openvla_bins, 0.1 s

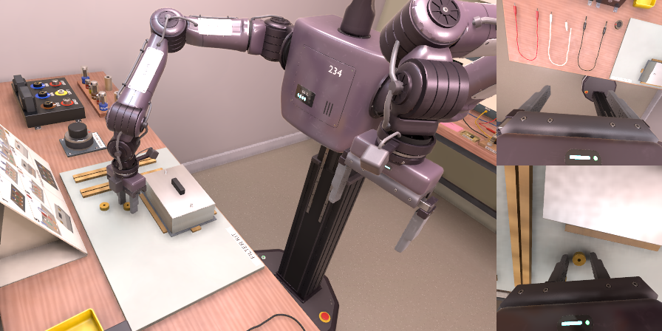R -347 111 1061, -15 79 59, 79 46 -42, 41. L 179 77 552, -14 79 59, -65 -52 55, 110. Base. Camera 789, 14 -80 -59

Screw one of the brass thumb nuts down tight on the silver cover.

128 128 128 128 128 128 3 128 128 128 128 128 128 255 128 128 128
